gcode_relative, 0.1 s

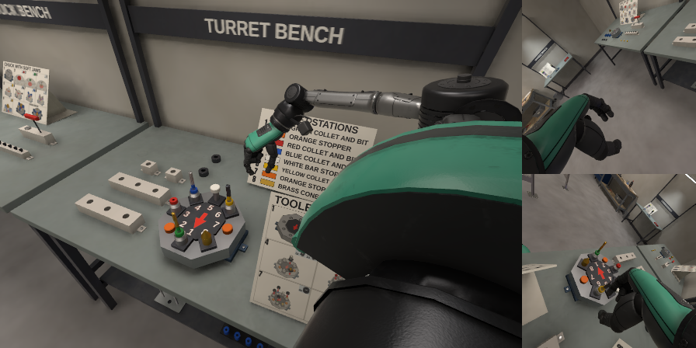R 413 -509 244, 0 -1 -100, 64 77 0, 18, tips 15 24 124, 15 70 125, 6 43 74, -10 40 66, -22 39 59. L 454 406 448, -1 0 -100, -100 -1 1, 43, tips 15 -17 125, 24 -76 125, 6 -76 125, -10 -41 66, -22 -39 59. Base. Head -51 38. Camera 55 -68 678, 49 -61 -62, -78 -63 0

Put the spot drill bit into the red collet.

T1 G91 G1 X-22.0 Y-8.3 Z-4.9 A-0.2 B0.3 C3.2 S18.0
